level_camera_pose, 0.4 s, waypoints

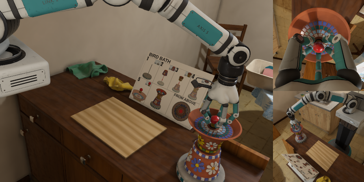R 324 508 725, 0 100 -1, 97 0 25, 44, tips 0 -30 147, 29 -9 147, 18 24 147, -18 24 147, -28 -9 146. Base. Camera 1591, 4 50 87, 100 -8 0
R581627431500600499597500525044t500500500i500500500m500500500r500500500l500500500 B500500500

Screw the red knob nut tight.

R581627431500600500544500590045l499500500
